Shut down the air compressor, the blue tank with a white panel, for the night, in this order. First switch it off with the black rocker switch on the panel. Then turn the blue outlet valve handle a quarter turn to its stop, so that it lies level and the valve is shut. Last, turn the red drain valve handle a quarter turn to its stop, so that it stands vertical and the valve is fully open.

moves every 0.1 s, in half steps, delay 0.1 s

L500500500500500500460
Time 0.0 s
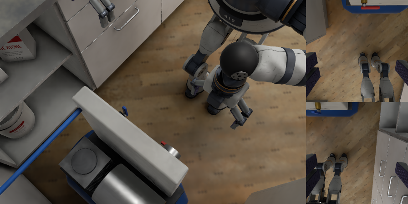C567 R455657384500600500423500564120e466624446 L538672318500600500423500564120e604628320

L487508506496502505460
L469522515489502512460
L447538525482504519500
L429548534478506524460
L418554539474506526460e466506503
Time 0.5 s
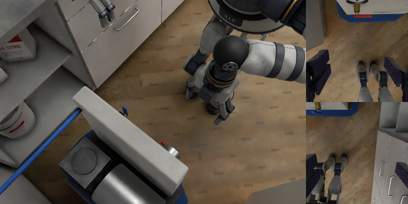C567 R455656384500600500423500564120e466624446 L528679323489599489425499566074e601627321

L416556540474506529460e457508504
L415556539474508529460e451506508
L417554537474508529463e445504514
L417554537475508531500e437512517
L419552534475508531500
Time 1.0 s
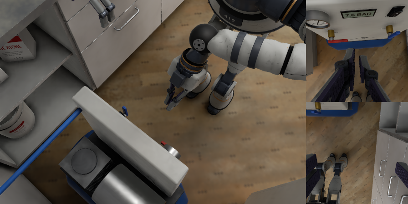C567 R455657384500600500423500564120e466624446 L509692331468590469428499570000e590629323

L423548529475508531500
L427544526474508529500
L435538521474506529500
L439532516472508530500
L449524509474508529500e453538516
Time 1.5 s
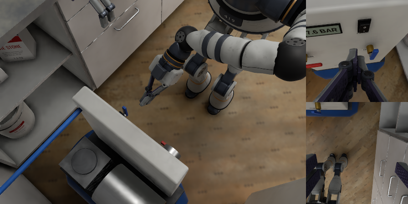C567 R455656384500600500423500564120e466624446 L490704337446570452433499574000e573633329

L461518502477506527500e465540509
L470510494481506522500
L474504486485504517500
L476502482490502511500
L480502480
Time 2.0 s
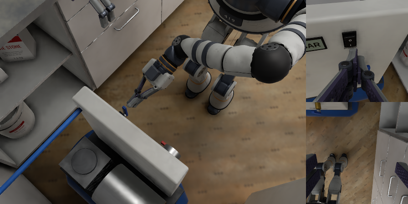C567 R455656384500600500423500564120e466624446 L481707336433549445437500577000e564641332

L483500478
L488498482
L490498488
L491500489
L493500493
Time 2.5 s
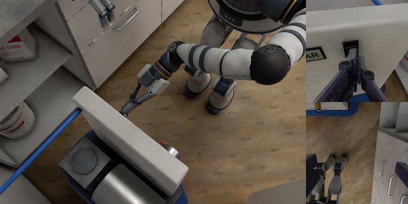C567 R455656384500600500423500564120e466624446 L477707332432548444437500577000e564643332

hold
L499500498
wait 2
L509506506
L519516514
L522534512
L515550505
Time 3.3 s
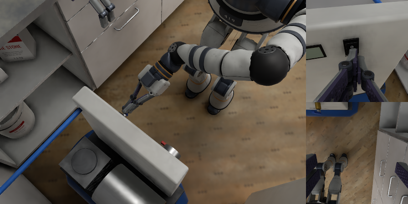C567 R455657384500600500423500564120e466624446 L479708332432548445437500578000e564644332

L500562500
L487558499
L475540509
L466520522
L460502531
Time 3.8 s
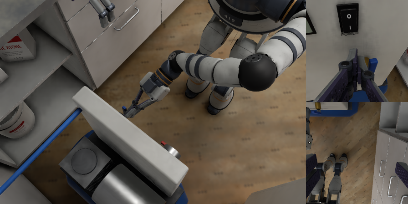C567 R455657384500600500423500564120e466624446 L478721333432548444437500577000e560653333

L459498536
L459500536
L464506536
L468512531
L475516524
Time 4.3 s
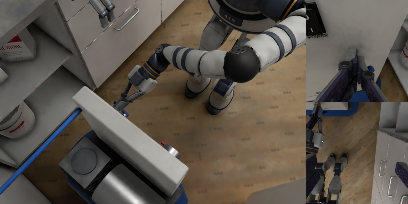C567 R455656384500600500423500564120e466624446 L468722341433548444436500577000e552656341

L484518515
L490518511
L493516507
L493512504
hold
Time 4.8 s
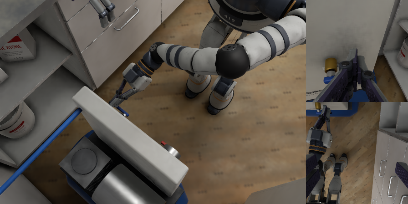C567 R455656384500600500423500564120e466624446 L464726345432548444436500577000e549661345

hold
hold
L508500502
L522490500
L548482493500494500500
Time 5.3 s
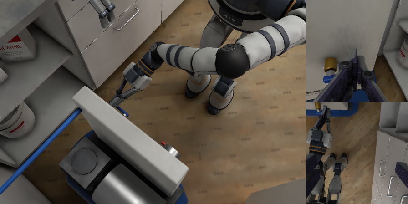C567 R455657384500600500423500564120e466624446 L465726345432548444437500577000e549661345

L567478482500486500500
L579498470500480500500
L581520456500478500500e525508465
L580542448500476500500
L573556443500474500500
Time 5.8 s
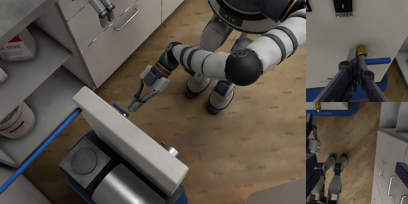C567 R455657384500600500423500564120e466624446 L483726339440548436427500569000e554657338

L564566444499474498500
L558570446499474498500
L552566440500474500500
L544558433500478500500
L541536431500486500500
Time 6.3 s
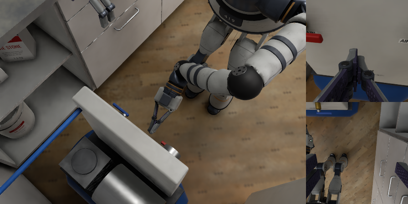C567 R455656384500600500423500564120e466624446 L498743324455548425414500551000e558668333

L538514434500492500500
L533492445
L523476461
L510462482
L498452497
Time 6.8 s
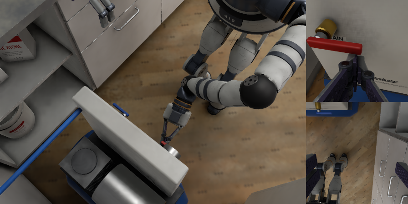C567 R455656384500600500423500564120e466624446 L506743310458548423412500547000e565667326

L497446499
L502446496e518466488
L511452488e523466487
L517460482e526468485
L517468482
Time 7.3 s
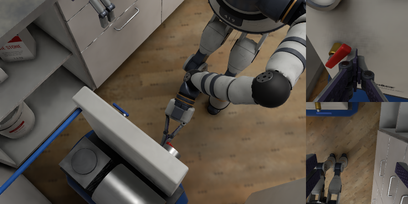C567 R455656384500600500423500564120e466624446 L507730309458548423412500547000e569658324

L519482485
L518482484
L517490486
L512494490
L509498492
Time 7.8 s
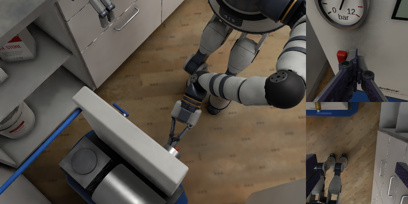C567 R455656384500600500423500564120e466624446 L512726305458548423412500547000e575652321

L507498493
hold
hold
hold
L508498516502498499500
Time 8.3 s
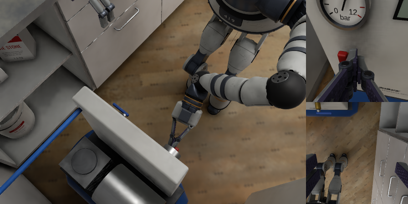C567 R455657385500600500423500564120e466624446 L512726305458548423412500548000e576652320

L512496540505498497540
L519498566513500491540
L523502578523500487540
L529504581528500484540
L532506579528500484540
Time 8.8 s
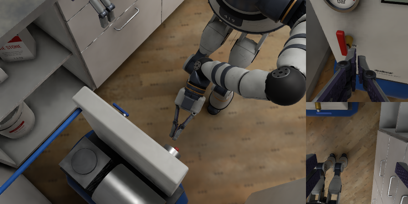C567 R455657384500600500423500564120e466624446 L516726318462559429412500547012e574650322

L525504565523500487540
L517504544516500492540
L508504523511500495540
L503502508505500497540
L501500502502500499527
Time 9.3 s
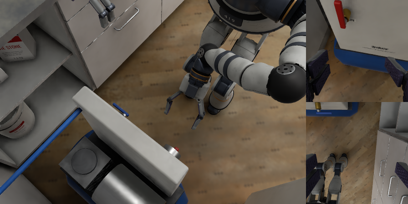C567 R455657384500600500423500564120e466624446 L521726330467572439412500547099e575647322

hold
hold
hold
hold
hold
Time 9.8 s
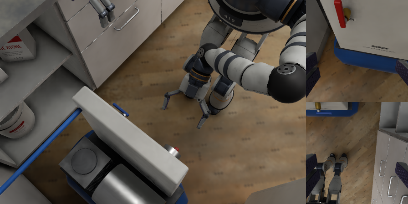C567 R455657384500600500423500564120e466624446 L521726330467572439412500547120e575647322

hold
hold
hold
hold
hold
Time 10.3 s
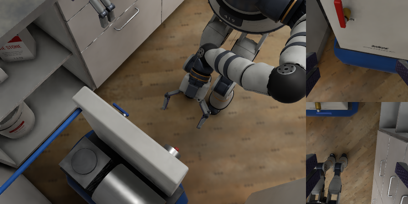C567 R455657384500600500423500564120e466624446 L521726330467572439412500547120e575647322

hold
hold
hold
hold
hold
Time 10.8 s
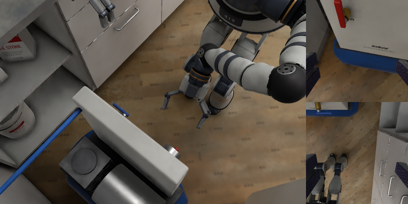C567 R455657384500600500423500564120e466624446 L521726330467572439412500547120e575647322

hold
hold
hold
hold
hold
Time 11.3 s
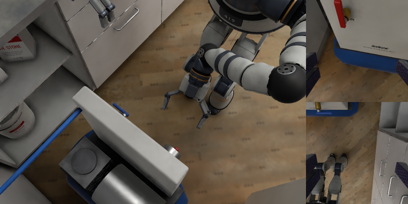C567 R455657384500600500423500564120e466624446 L521726330467572439412500547120e575647322

hold
hold
hold
hold
hold
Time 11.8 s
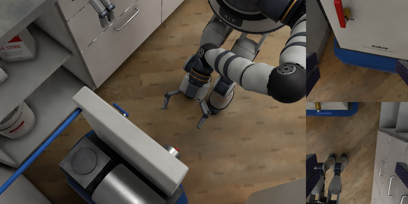C567 R455657384500600500423500564120e466624446 L521726330467572439412500547120e575647322

done
